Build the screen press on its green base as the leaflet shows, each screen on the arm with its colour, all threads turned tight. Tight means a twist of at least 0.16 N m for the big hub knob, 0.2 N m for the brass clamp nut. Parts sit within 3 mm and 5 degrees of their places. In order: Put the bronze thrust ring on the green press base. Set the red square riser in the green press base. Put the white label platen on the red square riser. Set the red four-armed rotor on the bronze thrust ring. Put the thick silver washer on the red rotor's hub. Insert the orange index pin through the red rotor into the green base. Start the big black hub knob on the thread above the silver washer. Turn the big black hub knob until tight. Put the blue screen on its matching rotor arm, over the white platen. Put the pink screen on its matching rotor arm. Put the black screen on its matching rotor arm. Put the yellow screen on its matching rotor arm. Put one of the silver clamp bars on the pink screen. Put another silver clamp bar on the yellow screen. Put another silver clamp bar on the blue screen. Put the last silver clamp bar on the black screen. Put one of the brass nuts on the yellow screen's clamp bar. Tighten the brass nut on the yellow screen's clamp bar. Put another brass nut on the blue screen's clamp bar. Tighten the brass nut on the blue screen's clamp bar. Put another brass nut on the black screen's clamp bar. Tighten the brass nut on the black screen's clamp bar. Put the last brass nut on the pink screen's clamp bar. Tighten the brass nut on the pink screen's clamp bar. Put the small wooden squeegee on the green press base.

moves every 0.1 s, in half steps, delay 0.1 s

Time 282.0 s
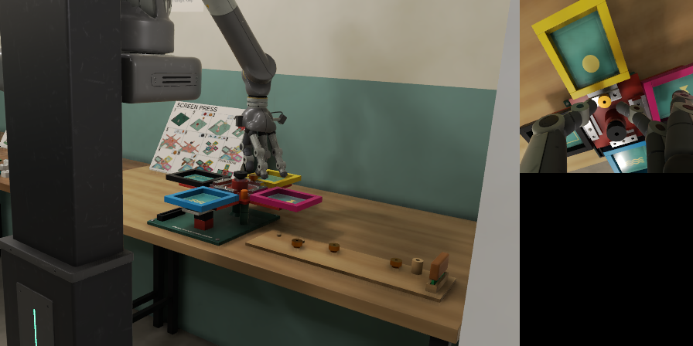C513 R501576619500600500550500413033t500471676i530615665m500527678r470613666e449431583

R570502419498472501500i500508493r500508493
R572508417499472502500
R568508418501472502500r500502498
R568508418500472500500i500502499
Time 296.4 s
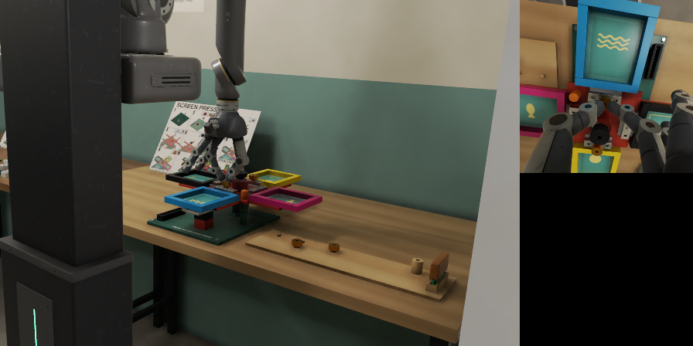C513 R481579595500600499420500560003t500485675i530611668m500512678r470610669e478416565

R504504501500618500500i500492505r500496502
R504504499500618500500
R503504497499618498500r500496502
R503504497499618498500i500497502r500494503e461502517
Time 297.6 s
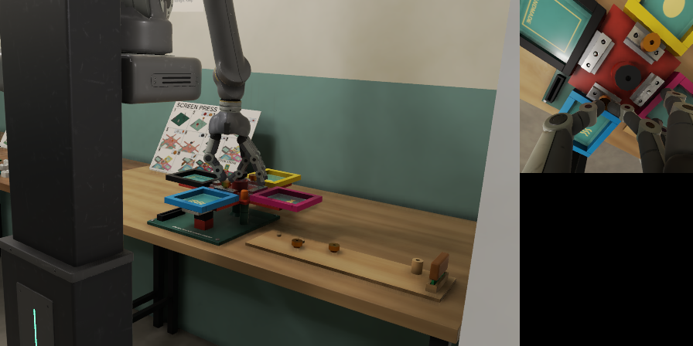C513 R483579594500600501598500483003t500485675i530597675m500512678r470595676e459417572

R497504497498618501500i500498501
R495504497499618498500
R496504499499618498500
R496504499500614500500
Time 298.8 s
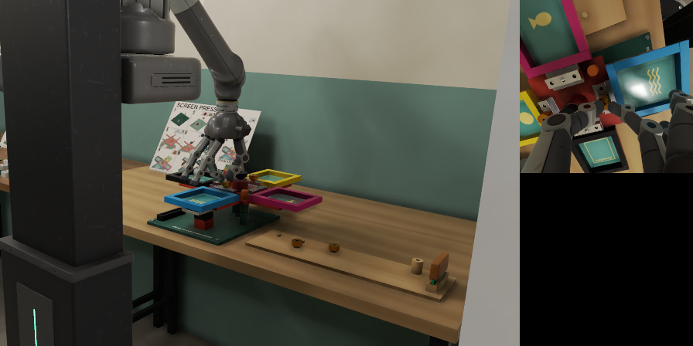C513 R481580594500600500416500446008t500483674i530613667m500515677r470612667e424431580

Rt500490502i500510492m500505501r500510492
hold
R500498500500490500500t500499501
R500496500500466500500t500502500
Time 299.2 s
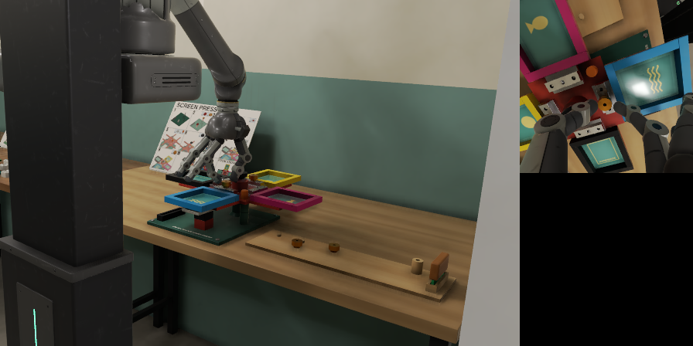C513 R481580594500600500415500447027t500473676i530624658m500523678r470623658e423432581

R502496499500446500500
R502496499500440500500
R499496498500432500500
R502498499500416500500
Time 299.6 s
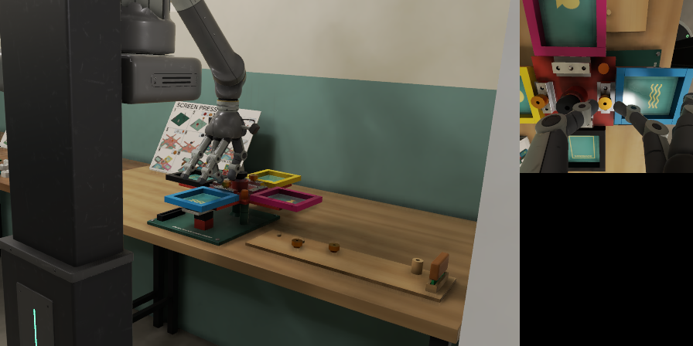C513 R481579594500600500443500418025t500474676i530624657m500523678r470624657e427428580

R504500499500402500500
R504500499500394500500
R502500499500390500500
R502498499500390500500
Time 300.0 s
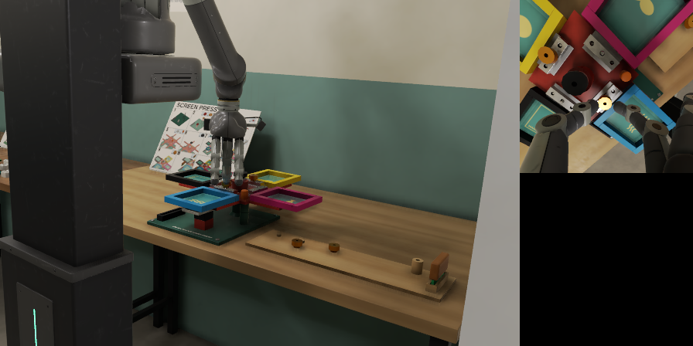C513 R482579594501600500517500401025t500475676i530624657m500523678r470624657e437423578

R502498501500388500500
R502500501500386500500
R502500501500386500500
R501500502498386501500
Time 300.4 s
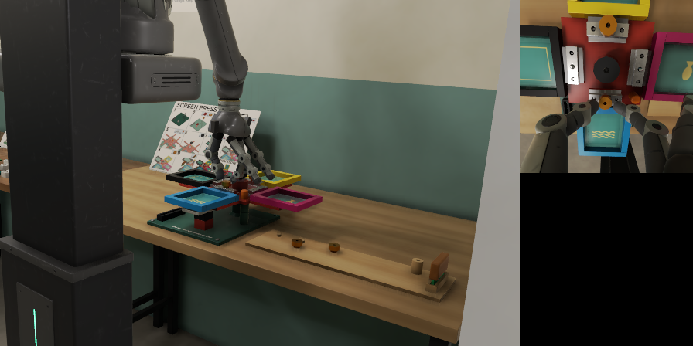C513 R482579594501600501587500450025t500475676i530624657m500523678r470624657e450418575

R499500502499386502500
R501500502501386502500
R501500502500388500500
R500500500500388500500
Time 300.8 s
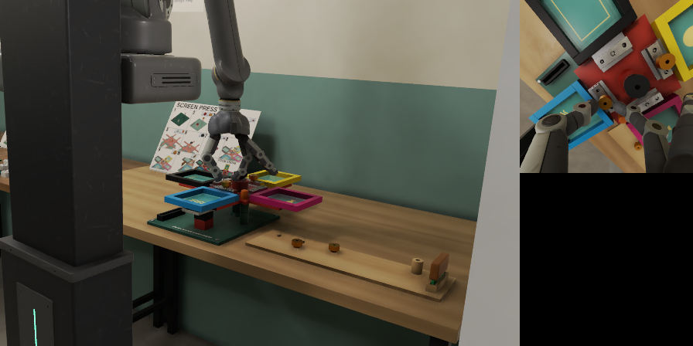C513 R482579594500600500593500537025t500475676i530624657m500523678r470624657e460416571

R499500502500388500500
R498500501498388501500
R498498501500386500500m500501500
R498500501500388500500
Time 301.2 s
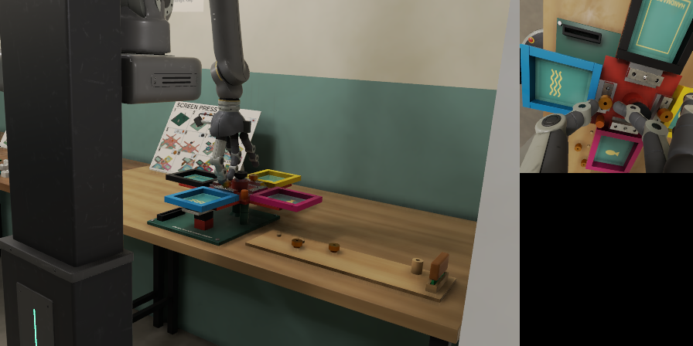C513 R482579595500600500531500595024t500475676i530624657m500522678r470624657e467416569

R498500501498388501500
R498500499498388501500
R498500499500386500500
R499500496500388500500
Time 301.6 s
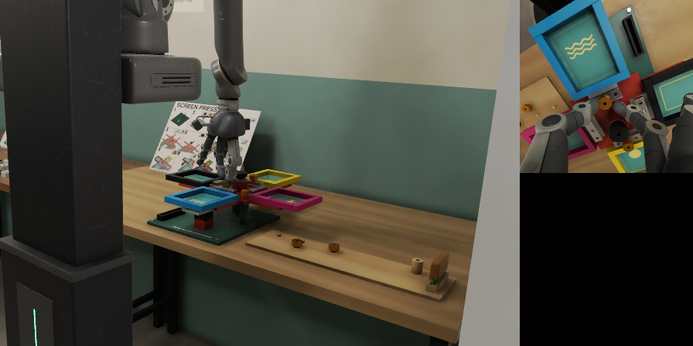C513 R481579595500600500446500584025t500475676i530624657m500522678r470624657e473416566

R499500496500388500500
R499500498500388500500e528502488
R499500498500388500500
R499502498498386501500
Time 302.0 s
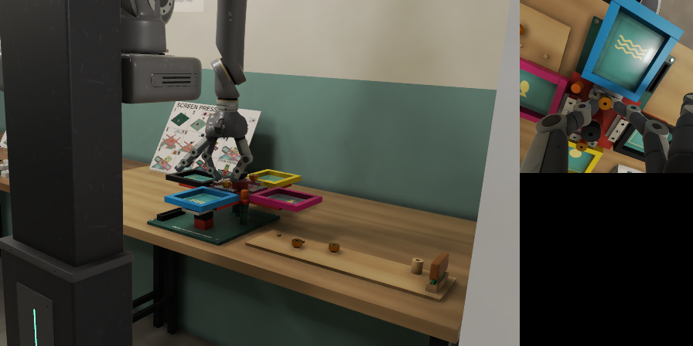C513 R481579594501600500401501511025t500475676i530624657m500522678r470624657e480416564

R501504498498386501500t500506500m500494500e533510486
R504504499500388500500
R501504498500398500500m500494500
R499502498500440500500t500506500m500494500
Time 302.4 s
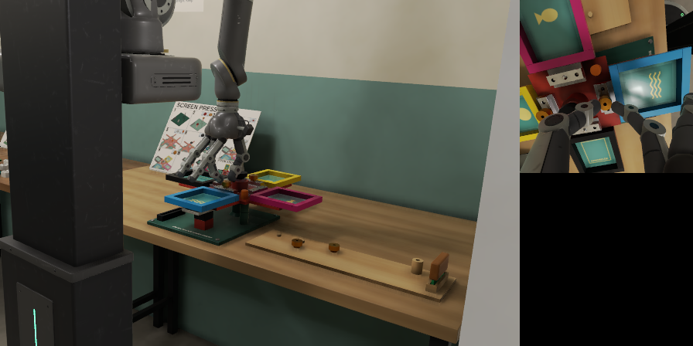C513 R481580594501600500428500431016t500479676i530624657m500518678r470624657e487418561

Rt500503499m500497499
Rt500506498i500498502m500492497r500497503
Ri500496503r500494505
R500502500501512502500t500506498i500495504m500492497r500493506
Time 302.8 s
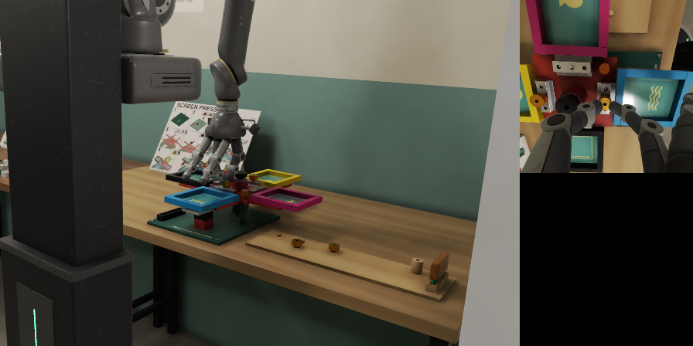C513 R481580594501600500441500420007t500482675i530624658m500513677r470623658e489418559

R500502500501554502500i500495504m500493498r500492506
R499502502500594500500t500504499i500492506m500492497r500492506
R499502504500612500500t500504499i500492506m500491497r500492506
R499502504500616500500t500505498i500492506m500490496r500492505
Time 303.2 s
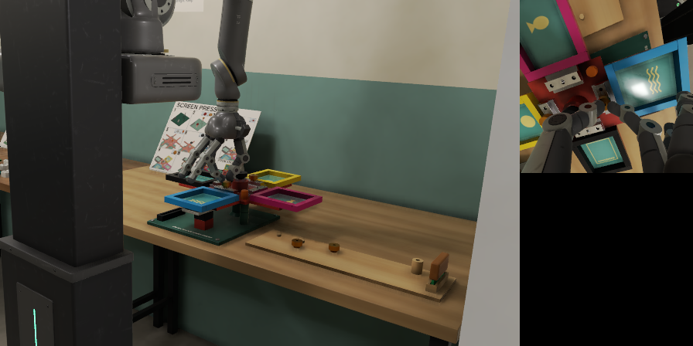C513 R481580594500600500410500456003t500485675i530615665m500511677r470613666e486417561

R501502504500618500500t500506498i500492505m500489496r500493504
R503502503500618500500i500493504m500488495r500494503
R503502503500618500500t500507497i500494503m500487494r500493504
R504502501500618500500t500508497i500493504m500486494r500493504
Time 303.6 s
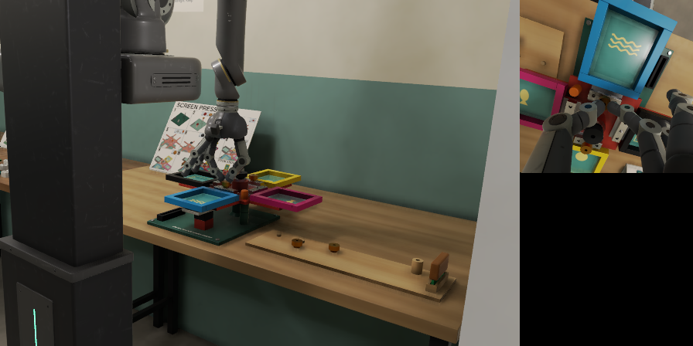C513 R481580595500600500409500542003t500485675i530606671m500511677r470605671e480416564

R504502501500618500500i500492504m500486493r500493504
R504502501500618500500
R504502499500618500500i500495502r500496502
R504502499500618500500
